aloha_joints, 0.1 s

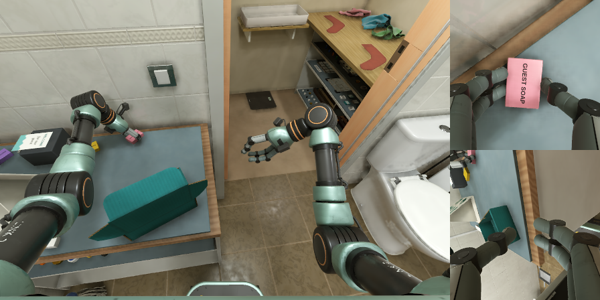R joints 24 3 93 56 -107 111, 524 -80 130, 0 75 -66, -1 -66 -75, 21, tips 0 -19 146, 12 18 147, -12 19 147. L joints 47 19 45 26 -79 45, 691 380 33, 30 -17 -94, -51 -86 -1, 37, tips 0 26 146, 12 -28 147, -12 -29 147. Torso joints 742. Base. Head 0 52. Camera 130 1 656, 61 0 -79, 0 -100 0
[0.815, 0.326, 0.792, 0.459, -1.374, 0.793, 0.30, 0.000, 0.026, 0.146, 0.012, -0.028, 0.147, -0.012, -0.029, 0.147, 0.412, 0.059, 1.627, 0.970, -1.865, 1.940, 0.17, 0.000, -0.019, 0.146, 0.012, 0.018, 0.147, -0.012, 0.019, 0.147, 0.742, 0.000, 0.000, 0.000, -0.002, 0.908]

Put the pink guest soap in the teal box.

[0.816, 0.332, 0.839, 0.461, -1.420, 0.812, 0.18, 0.000, 0.016, 0.143, 0.012, -0.018, 0.145, -0.012, -0.022, 0.145, 0.411, 0.060, 1.628, 0.970, -1.866, 1.940, 0.17, 0.000, -0.020, 0.146, 0.012, 0.019, 0.147, -0.012, 0.019, 0.147, 0.742, 0.000, 0.000, 0.000, -0.001, 0.908]
